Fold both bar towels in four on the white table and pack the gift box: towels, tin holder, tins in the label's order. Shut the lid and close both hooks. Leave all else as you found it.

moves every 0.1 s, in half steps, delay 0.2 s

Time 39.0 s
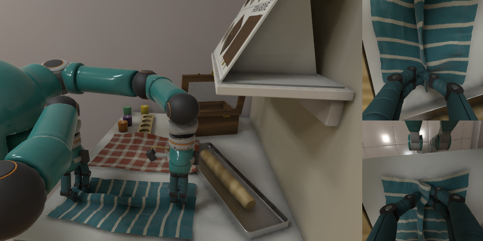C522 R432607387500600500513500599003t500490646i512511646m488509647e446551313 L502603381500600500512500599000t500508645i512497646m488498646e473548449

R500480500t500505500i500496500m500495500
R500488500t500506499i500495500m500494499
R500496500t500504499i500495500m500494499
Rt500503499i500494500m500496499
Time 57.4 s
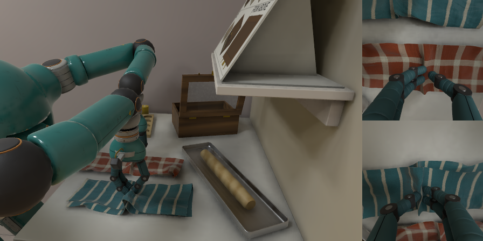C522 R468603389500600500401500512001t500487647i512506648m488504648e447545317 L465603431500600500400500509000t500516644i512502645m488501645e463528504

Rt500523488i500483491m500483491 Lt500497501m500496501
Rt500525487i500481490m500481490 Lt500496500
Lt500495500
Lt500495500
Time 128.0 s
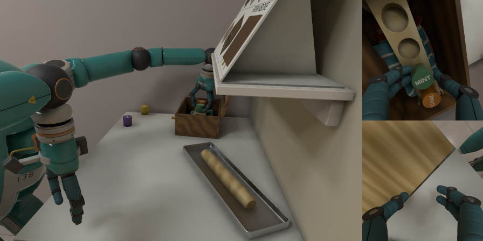C522 R447583348500600500436500577056t500463645i512536647m488535646e413529282 L522587527484598512418480553058t500538646i512464647m488462647e458536515

L439466494500480494500e436468566
L419480494500472492500i500499500
L404490490498466490500
L391500486497462489500
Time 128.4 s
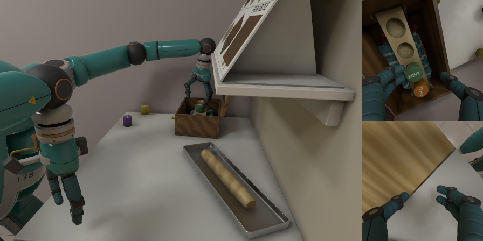C522 R447583348500600500436500577056t500463645i512536647m488535646e413529282 L512579526487599511411484542071t500544645i512457646m488456647e445529526

L382504486497462489500
L377508486498464490500
L375514485498472493500
L377522483499482496500e383484525
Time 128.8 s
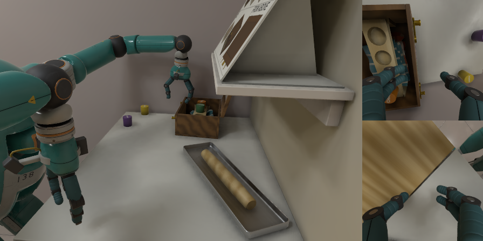C522 R447583348500600500436500577056t500463645i512536647m488535646e413529282 L488580523494599509402493517072t500545645i512456646m488456647e420525540

L378526485e390490515
L380528486e393492507
L382530486e394492500
L391528486e399494491
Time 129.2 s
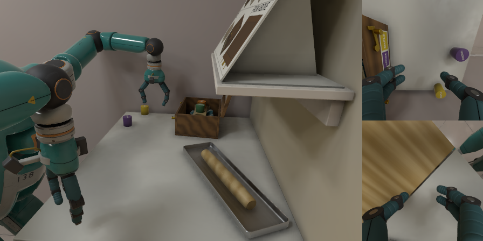C522 R447583348500600500436500577056t500463645i512536647m488535646e413529282 L465584519496600508401496509072t500545645i512456646m488456647e395522543

L416520488e422496488
L445514494e450498491
L472508498e474500495
L487504499
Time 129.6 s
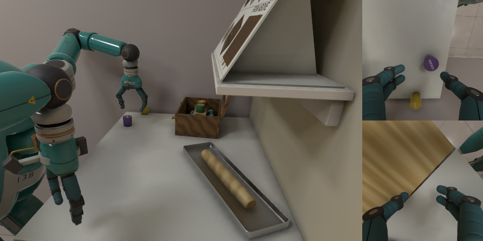C522 R447583348500600500436500577056t500463645i512536647m488535646e413529282 L444589517496600508401496509072t500545645i512456646m488456647e378521541

L494502500
hold
L500500500
hold
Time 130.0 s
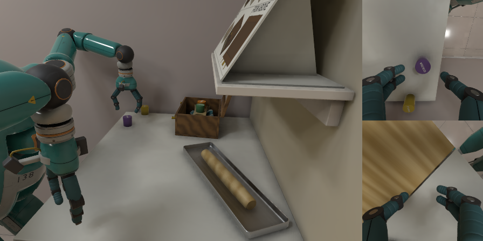C522 R447583348500600500436500577056t500463645i512536647m488535646e413529282 L441590516496600508401495509072t500545645i512456646m488456647e376521541

L500502500t500496500i500504500m500504500
L499518499t500488500i500512500m500512500
L496536499t500488500i500512500m500512500
L496546499t500488500i500512500m500512500
L499548499500498500500t500488500i500512500m500512500
